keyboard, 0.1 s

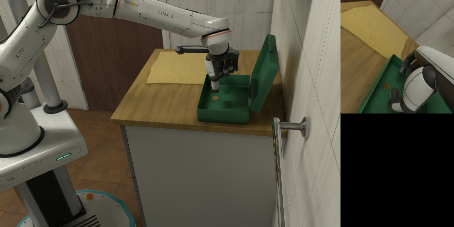R 122 563 954, 6 100 2, 21 -3 98, 25, tips 23 34 156, 24 98 156, 9 62 101, -14 57 89, -31 58 79. Camera 620, -5 57 82, 100 9 0

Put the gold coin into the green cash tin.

> a9 r15 w2 i2 l4 z2 thumb 0 0 -1 ring 0 0 2
